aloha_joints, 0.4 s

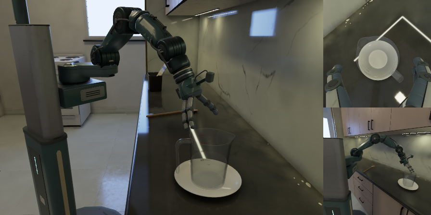R joints 50 47 46 73 12 30 71, 108 -634 195, 4 -53 -85, -100 -7 0, 106, tips 0 -75 115, 10 74 116, -10 74 116. Torso joints 772. Camera -452 -981 444, 70 64 -31, 68 -74 0
[0.876, 0.816, 0.803, 1.277, 0.201, 0.519, 1.235, 1.00, 0.000, -0.075, 0.115, 0.010, 0.074, 0.116, -0.010, 0.074, 0.116, 0.772]

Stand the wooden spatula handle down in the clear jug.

[0.868, 0.823, 0.797, 1.288, 0.201, 0.514, 1.236, 1.00, 0.000, -0.075, 0.115, 0.010, 0.074, 0.116, -0.010, 0.075, 0.116, 0.772]
